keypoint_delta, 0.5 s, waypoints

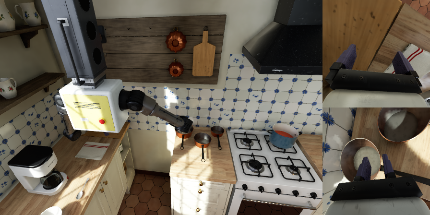R 176 1043 1275, 64 72 28, 20 19 -96, 32. L -579 1098 1359, 13 99 4, 7 3 -100, 94. Base. Camera 1178, -2 53 85, 100 5 0

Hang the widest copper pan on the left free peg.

R502499500501500499500500499 L502501500501499499501499499 B500498500
